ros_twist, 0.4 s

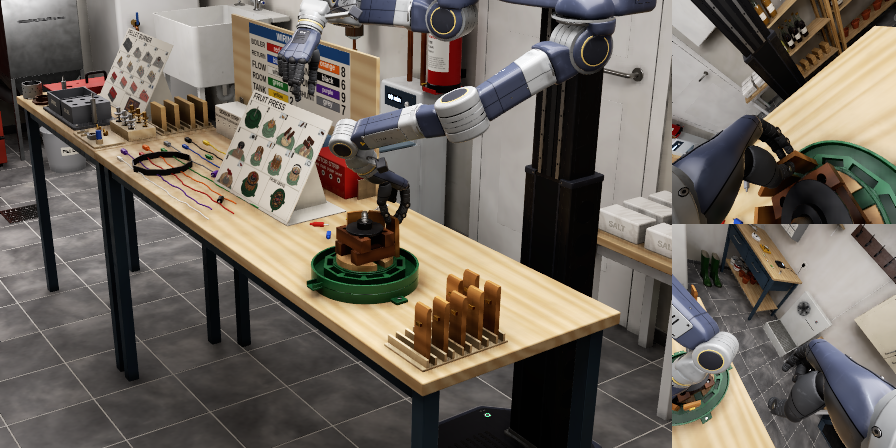R 500 -213 433, 0 0 -100, 86 50 0, 28, tips 15 17 125, 15 77 125, 6 44 74, -10 40 66, -21 39 60. L 348 -81 140, -1 0 -100, 100 -4 -1, 8, tips 15 -35 124, 24 -58 125, 6 -58 126, -10 -43 56, -22 -42 51. Base. Camera 1618 1647 979, -50 -78 -37, -84 54 -1

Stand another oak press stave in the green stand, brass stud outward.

right_twist: {linear: {x: 0.000, y: 0.000, z: 0.000}, angular: {x: 0.00, y: 0.00, z: 0.00}}
right_gripper: {position: 0.028}
right_thumb: {thumb_x: 0.000, thumb_y: 0.000, thumb_z: 0.000}
right_index: {index_x: 0.000, index_y: 0.000, index_z: 0.000}
right_middle: {middle_x: 0.000, middle_y: 0.000, middle_z: 0.000}
right_ring: {ring_x: 0.000, ring_y: 0.000, ring_z: 0.000}
right_little: {little_x: 0.000, little_y: 0.000, little_z: 0.000}
left_twist: {linear: {x: 0.000, y: -0.001, z: -0.001}, angular: {x: 0.01, y: 0.00, z: 0.00}}
left_gripper: {position: 0.017}
left_thumb: {thumb_x: 0.000, thumb_y: 0.018, thumb_z: 0.003}
left_index: {index_x: 0.001, index_y: -0.014, index_z: 0.001}
left_middle: {middle_x: 0.001, middle_y: -0.013, middle_z: 0.002}
left_ring: {ring_x: 0.000, ring_y: 0.000, ring_z: 0.000}
left_little: {little_x: 0.000, little_y: 0.000, little_z: 0.000}
cmd_vel: {linear: {x: 0.000, y: 0.000}, angular: {z: 0.000}}
